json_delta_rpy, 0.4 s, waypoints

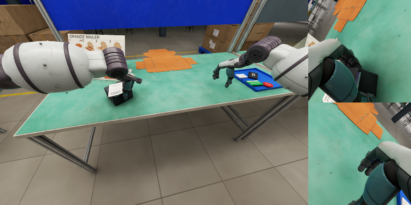R 745 -562 56, 1 -15 -99, 100 8 0, 80, tips 21 8 154, 30 108 155, 6 108 154. L 760 51 43, 7 27 -96, -93 35 4, 72, tips 32 -16 154, 30 -102 155, 8 -114 154. Base. Head -11 45. Camera 259 -18 427, 70 -14 -70, -19 -98 0

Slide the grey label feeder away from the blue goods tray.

{"right": {"position": {"x": -29.2, "y": 121.3, "z": 12.4}, "rotation": {"roll": 7.7, "pitch": 0.4, "yaw": -4.1}, "thumb": {"thumb_x": 0.1, "thumb_y": -0.4, "thumb_z": 0.0}, "index": {"index_x": 0.0, "index_y": 0.2, "index_z": 0.0}, "middle": {"middle_x": 0.0, "middle_y": 0.2, "middle_z": 0.0}}, "left": {"position": {"x": 18.7, "y": 87.3, "z": -1.6}, "rotation": {"roll": 0.3, "pitch": 0.1, "yaw": 0.7}, "grip": 0.57, "thumb": {"thumb_x": -10.3, "thumb_y": 5.5, "thumb_z": 0.0}, "index": {"index_x": 0.2, "index_y": -5.4, "index_z": 0.0}, "middle": {"middle_x": -2.1, "middle_y": 6.3, "middle_z": 0.1}}, "base": {"forward": 0.0, "left": 0.1, "turn_left": 0.0}}
